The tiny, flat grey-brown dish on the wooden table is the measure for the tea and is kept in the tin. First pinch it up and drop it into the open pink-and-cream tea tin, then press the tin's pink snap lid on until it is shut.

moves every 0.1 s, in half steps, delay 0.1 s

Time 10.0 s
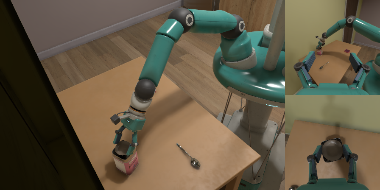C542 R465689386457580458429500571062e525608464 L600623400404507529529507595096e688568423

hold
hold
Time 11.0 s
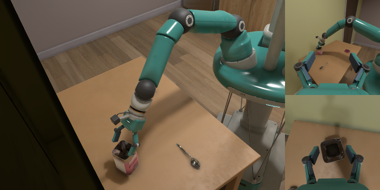C542 R465689386457580458430500571078e525608464 L600623400404507529529507595096e688568423

hold
hold
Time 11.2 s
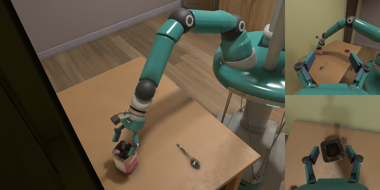C542 R465689386457580458430500571078e525608464 L600623400404507529529507595096e688568423

R504488520500500497518
R509482542500500494500
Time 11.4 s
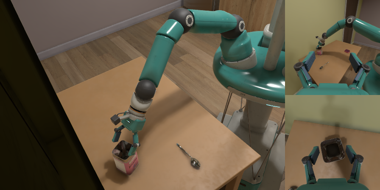C542 R466688388458580458430500571078e525607465 L600623400404507529529507595096e688568423

R514476569499500493500
R520478588501498492500
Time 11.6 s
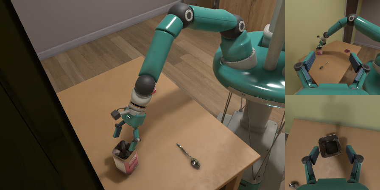C542 R467686394460581458430502571086e525602470 L600623400404507529529507595096e688568423

R521482603501500492500
R524490608501500492500
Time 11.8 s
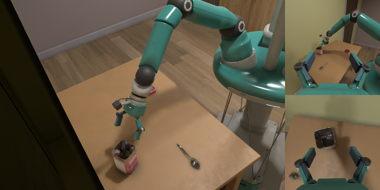C542 R470684408462583458430504571096e526595477 L600623400404507529529507595096e688568423

R523496611498500491500
R523500611499500493500
